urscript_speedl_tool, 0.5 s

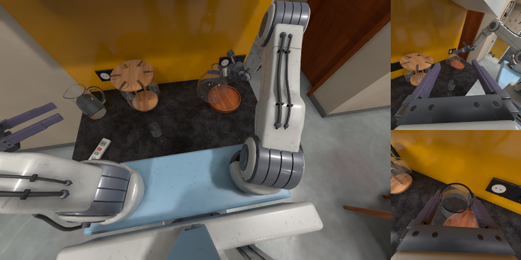R 112 592 693, -51 55 66, 82 9 56, 67. L -373 317 213, 68 16 71, 72 -32 -62, 80. Camera 1611, 0 89 45, 100 0 0

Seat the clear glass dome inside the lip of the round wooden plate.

speedl(in_tool([-0.077, 0.092, -0.071, -0.12, 0.01, 0.16]), a=5) # right
rq_move(73) # right
speedl(in_tool([0.000, 0.000, 0.000, 0.00, 0.00, 0.00]), a=5) # left
rq_move(0) # left
